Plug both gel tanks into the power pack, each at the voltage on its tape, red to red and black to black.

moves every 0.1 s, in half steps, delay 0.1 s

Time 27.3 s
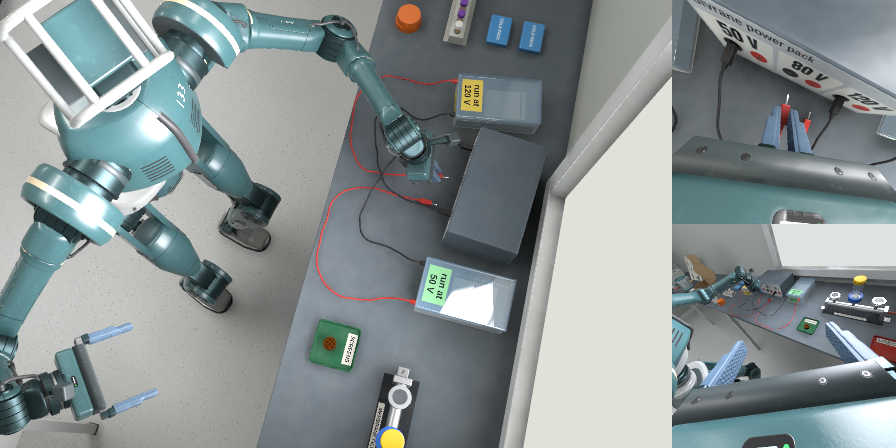C572 R410791280581542541542506410110e324823290 L548867394543590493485499401011e489830464

L479492409501522498500e507508437
L478500406499522497500
L480506416498520499500
L487514437498514499500
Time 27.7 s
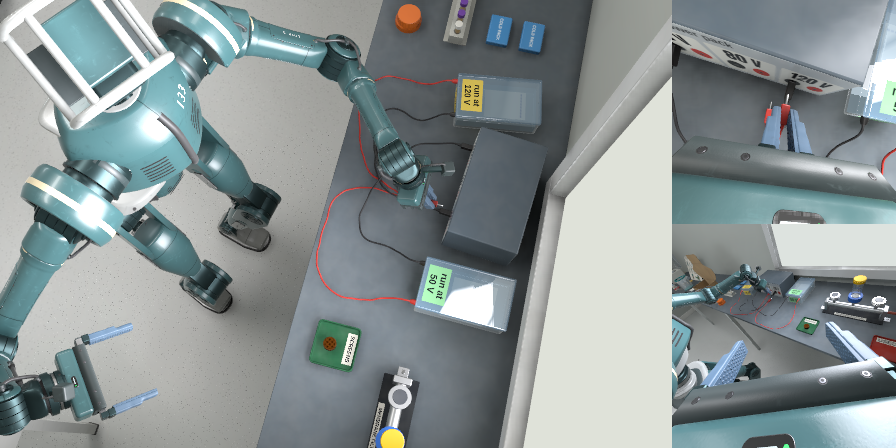C572 R410791280581542541542506410110e324823290 L543865375542589486470500405011e490831452

L493524461500508500500
L498528481
L503526495
L503518499
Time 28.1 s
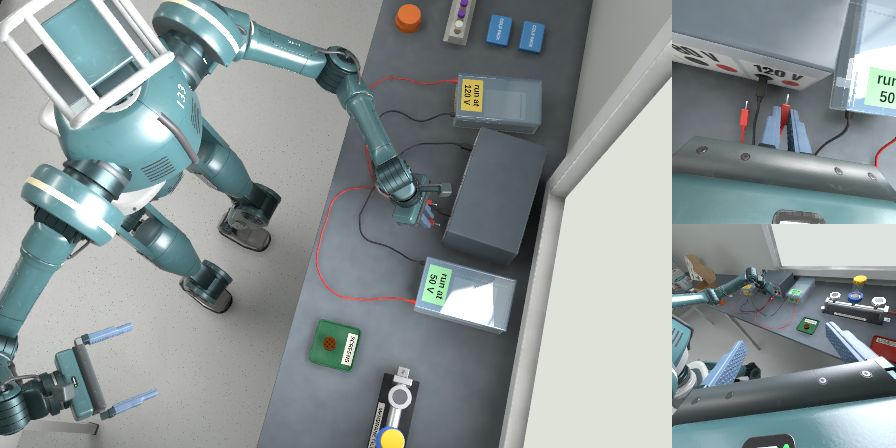C572 R410791280581542541542506410110e324823290 L542870368542590484465500406011e490832445

hold
hold
hold
L505500498
L513500496
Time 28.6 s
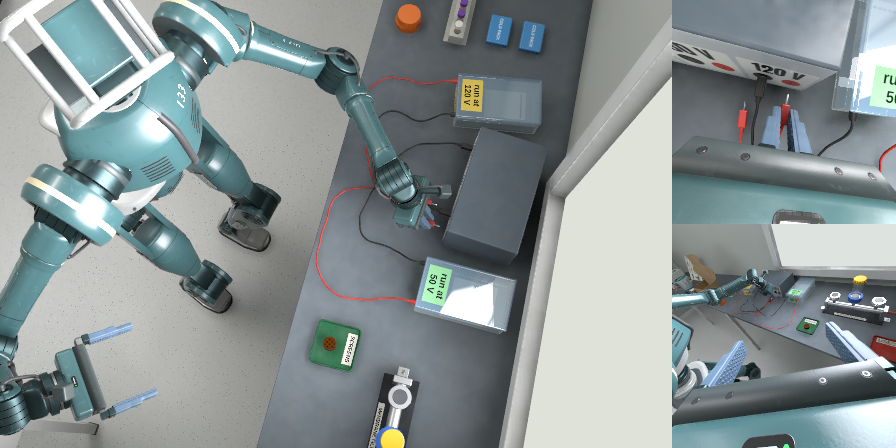C572 R410791280581542541542506410110e324823290 L543872368542589484465499406011e490833445

L515500492
L514500494
L514498494
L516500495
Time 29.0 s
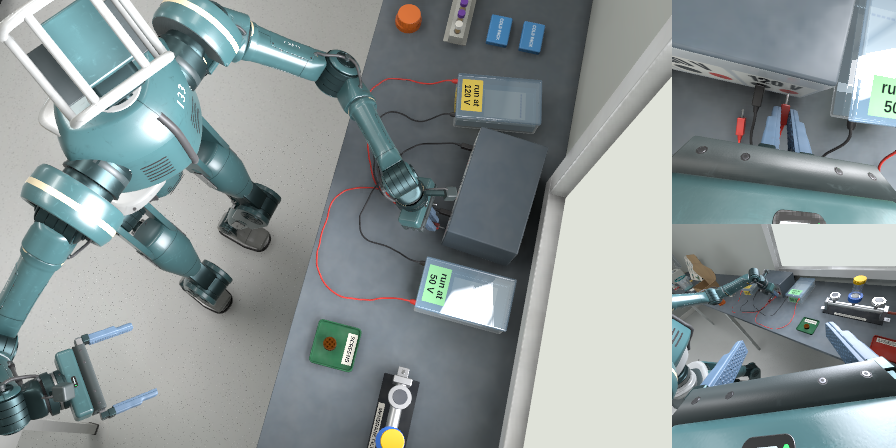C572 R410791280581542541542506410110e324823290 L546872366542590484465499406011e490832443

L514504494
L516508495
L521510495
L521512493
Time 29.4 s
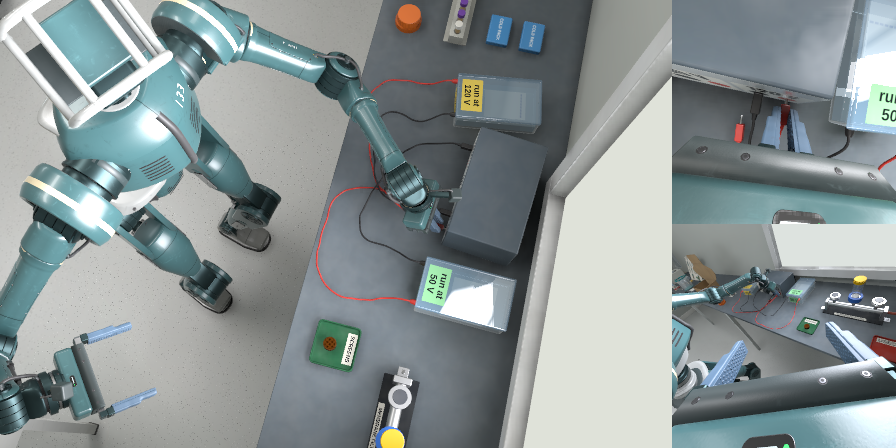C572 R409791280581542541542506410110e324823290 L548872366542590484465499406011e491831441

L524512492499500497500
L527512491
L527512491
hold
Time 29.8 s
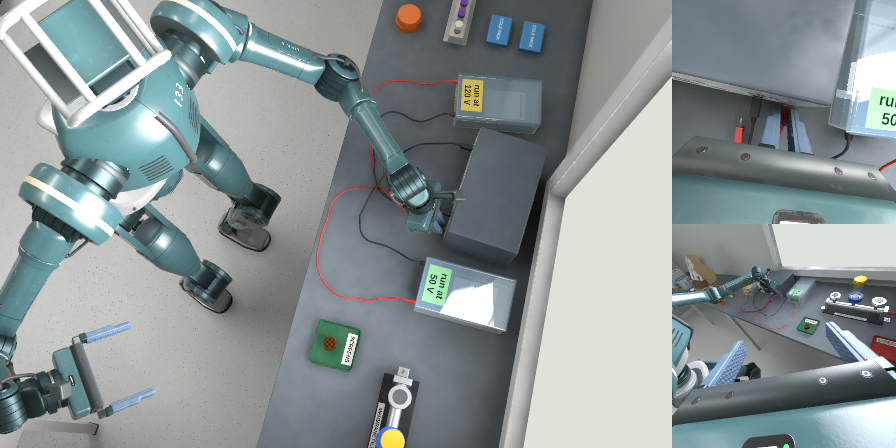C572 R409791281581542541542506410110e324823290 L549872365541590485465500406011e491830439

hold
L523508494
L524506492
L524504492
L524502492
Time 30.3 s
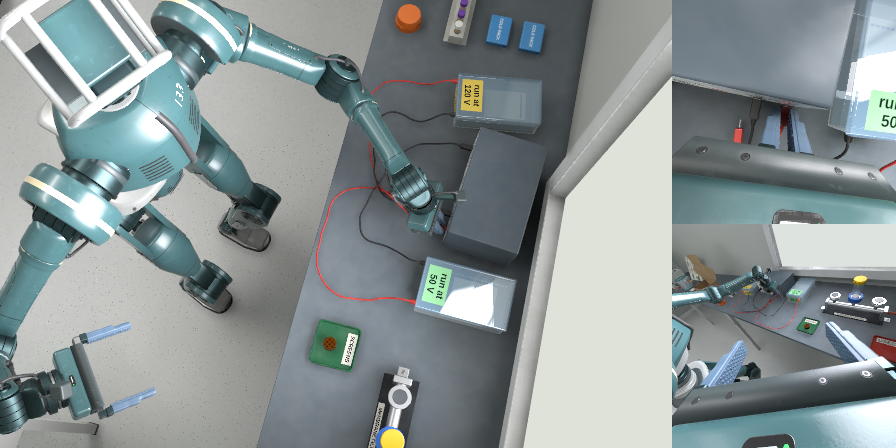C572 R409791281581542541542506410110e324823290 L550872365540590485465500406011e491829438

hold
L523502494
hold
hold
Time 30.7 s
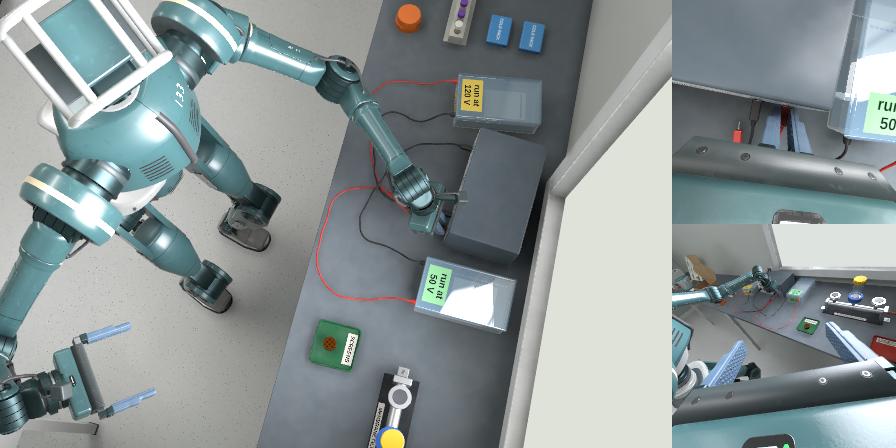C572 R409791281581542541542506410110e324823290 L550872364540590485465500406011e491829437

hold
L512502499
L503500504
L498500504
hold
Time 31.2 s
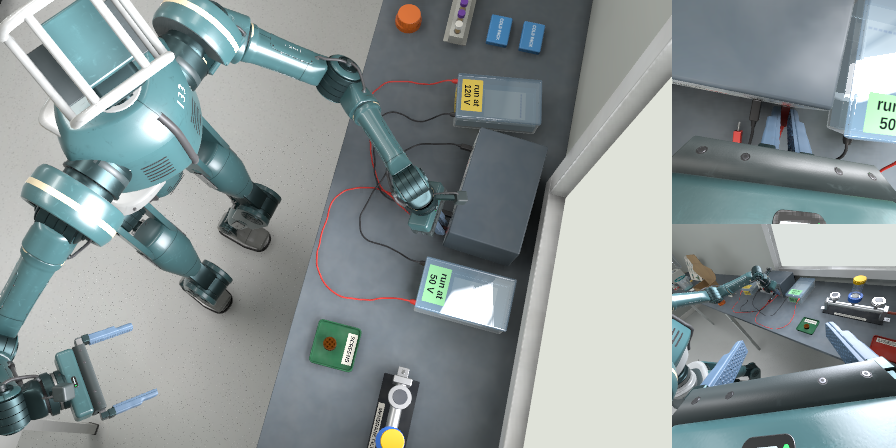C572 R410791280581542541542506410110e324823290 L550872364541590484465499406011e491830438

L498500504
hold
hold
L500500504501500498513
L501500503
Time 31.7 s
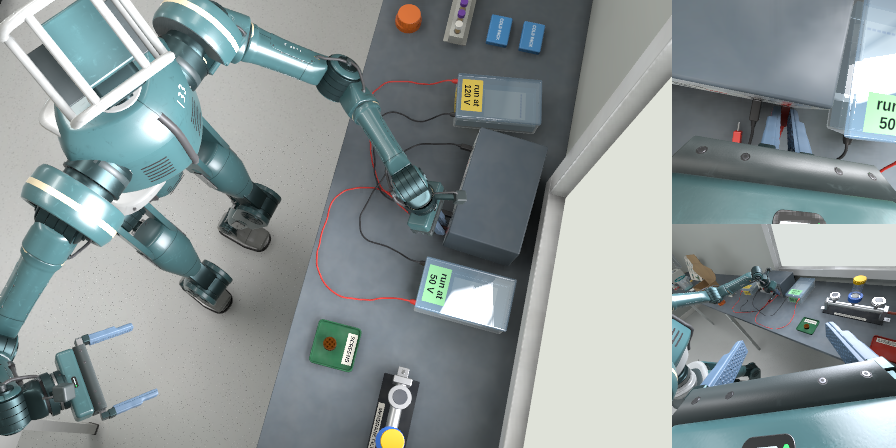C572 R410791280581542541542506410110e324823290 L550872364542589484465499406011e491830439

L503498504
L500496500
L495488502
L488478505
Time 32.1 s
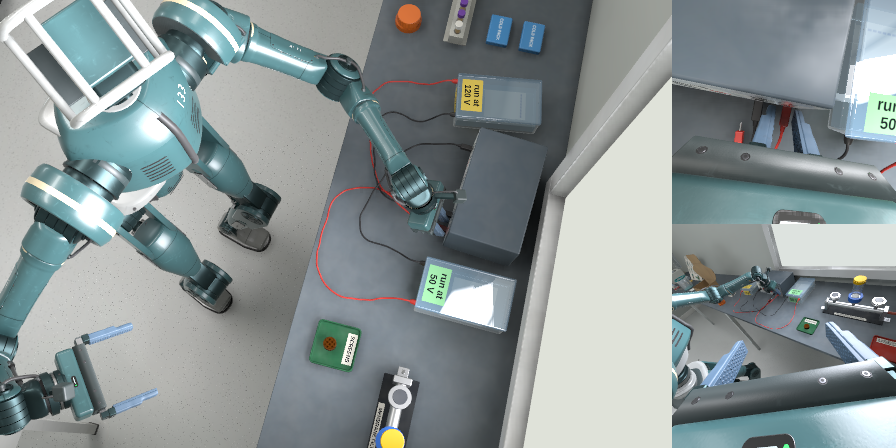C572 R410791280581542541542506410110e324823290 L550871365542589484465500406024e491830439

L482470513
L476468526
L470482550499496502500
L469498570499494502500
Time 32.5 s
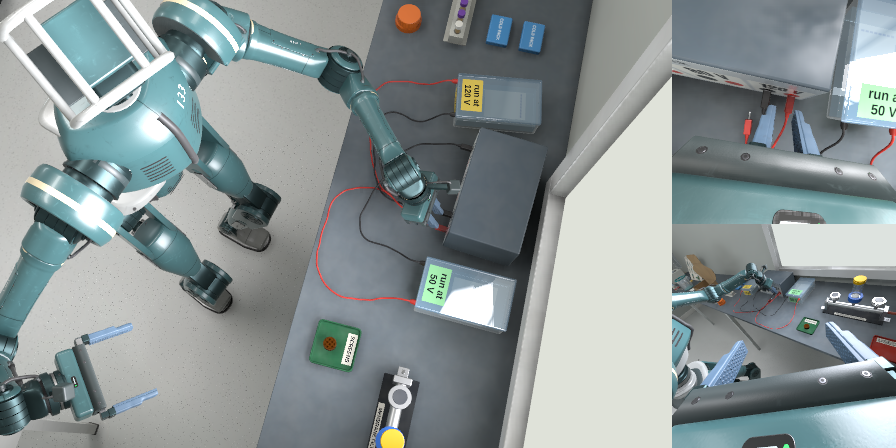C572 R410791280581542541542506410110e324823290 L546865369543589484466500406024e492829444

L471506575502494501500
L474508570502494501500
L481508551
L487506534502496501500
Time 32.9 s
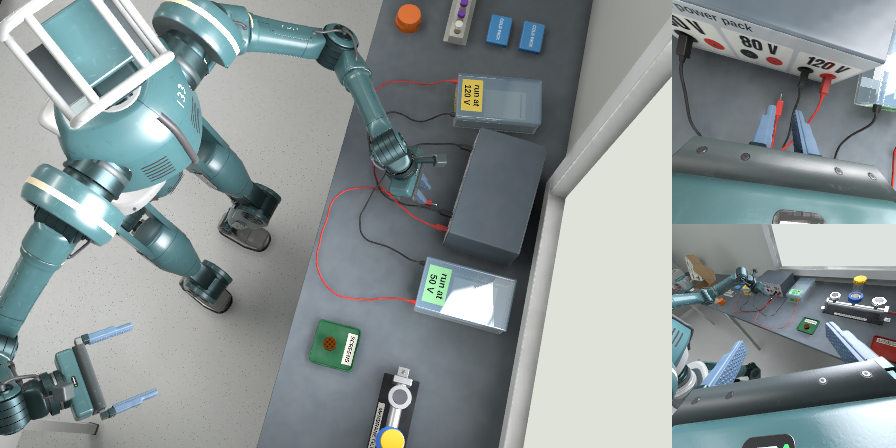C572 R410791280581542541542506410110e324823290 L540866384543589486470500405024e489831459

L494502517
L497500505500500500500
hold
hold
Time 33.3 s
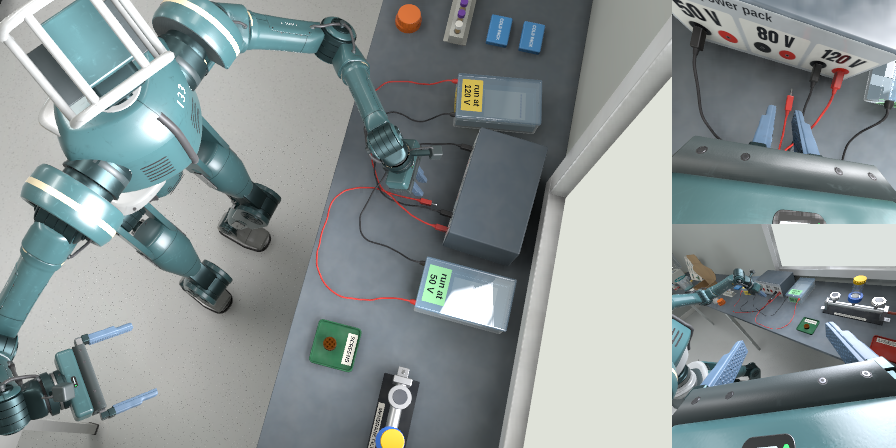C572 R410791280581542541542506410110e324823290 L538867388543589487471500404024e488831464

L500510496
L500518491
L501526489499498502500
L505528489
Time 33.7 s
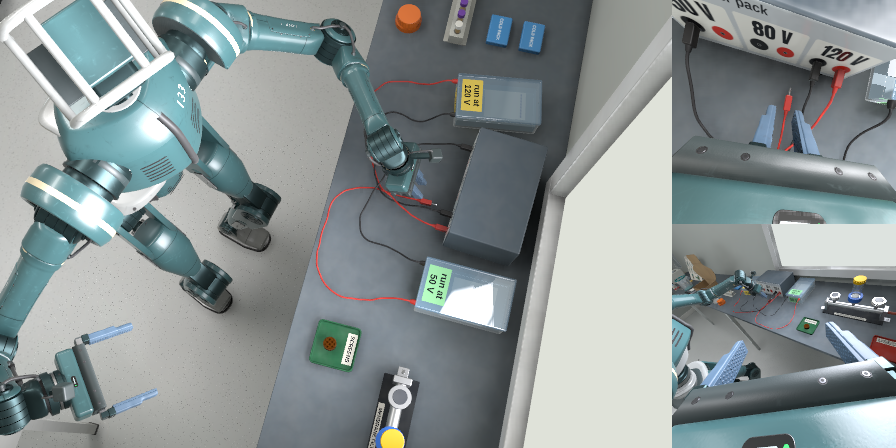C572 R410791280581542541542506410110e324823290 L538869386543589487471500404024e488832463

L509530491
L512528495
L512528495
L512526495
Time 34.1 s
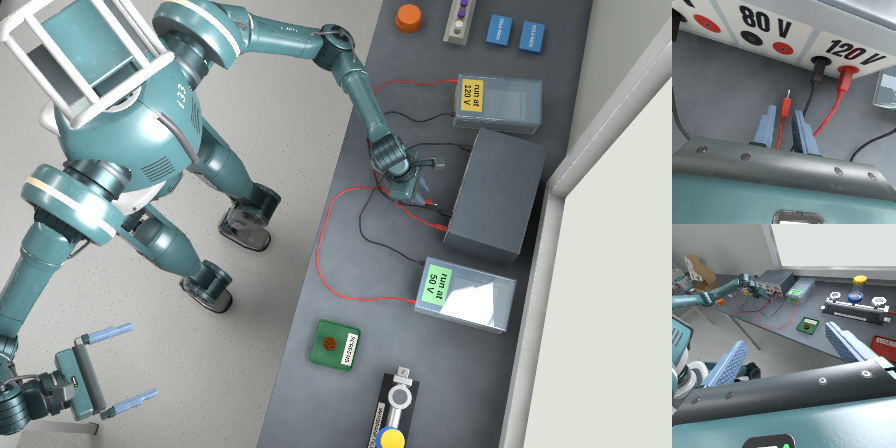C572 R410791280581542541542506410110e324823290 L541876385542590487472499404024e487834461

L511522496
L510518498
L505512498
hold
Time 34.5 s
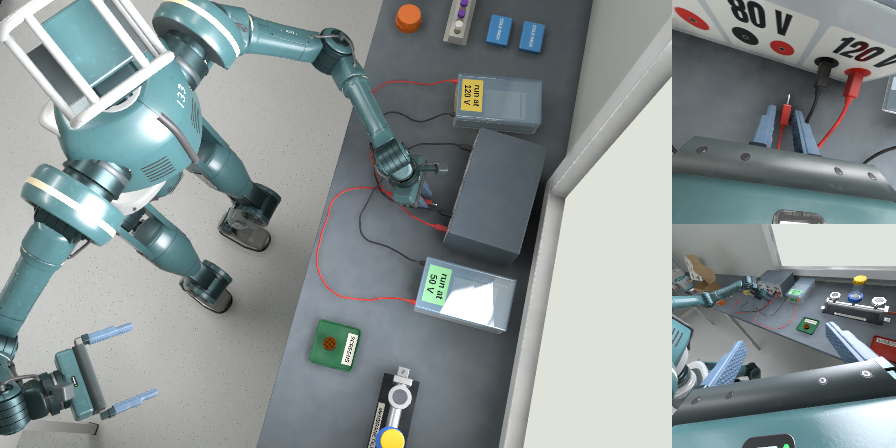C572 R410791280581542541542506410110e324823290 L543880384542590487471499404024e487835459

hold
L500500500500500500476
hold
hold
hold
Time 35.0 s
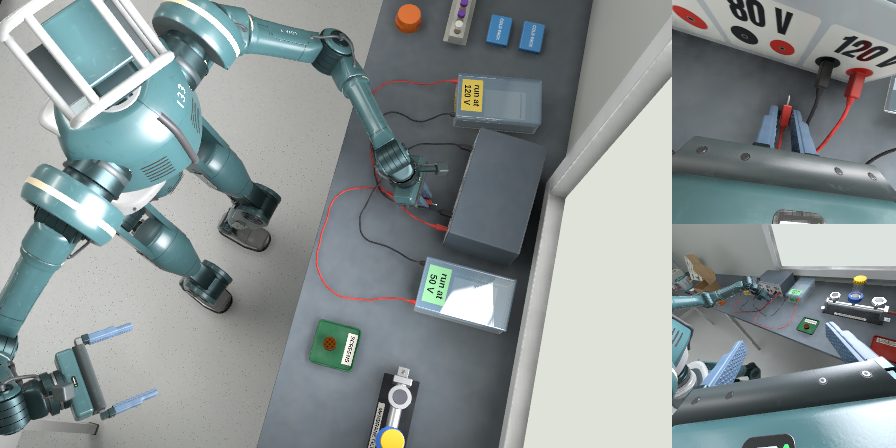C572 R410791280581542541542506410110e324823290 L543880384542590487471499404014e487835459

hold
hold
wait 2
L500486500
L500470500
